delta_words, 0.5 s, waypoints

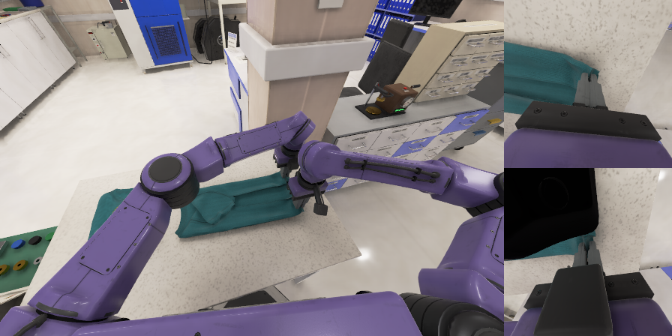R 152 489 264, -1 100 0, 97 1 25, 7. L 122 491 388, -1 100 5, 97 0 24, 3. Base. Head -5 50. Camera 539, 0 77 64, 100 0 0

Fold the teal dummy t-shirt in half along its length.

R left 40 up 64 near 8 tipaway 0 close 2 L left 41 up 64 near 8 tipaway 0 close 2 B500500500 E499500
